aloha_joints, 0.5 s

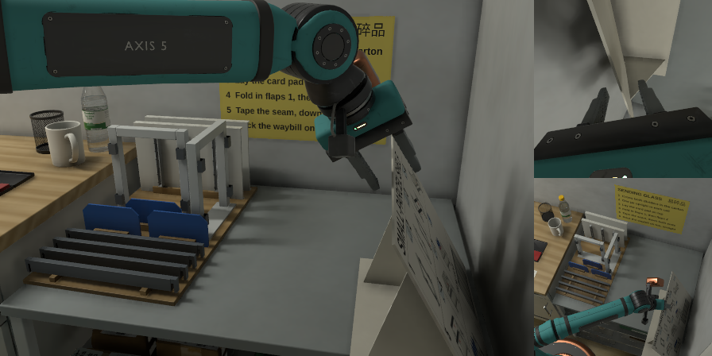R joints 25 -9 102 0 50 -59, 640 -269 263, 54 -25 -81, -40 77 -50, 50. Base. Camera 33 -552 509, 71 60 -36, 64 -77 -2
[0.436, -0.154, 1.787, 0.008, 0.871, -1.022, 0.45, 0.000, 0.000, 0.000]

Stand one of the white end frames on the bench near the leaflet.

[0.201, -0.184, 1.736, -0.032, 1.075, -1.109, 0.45, 0.000, 0.000, 0.000]
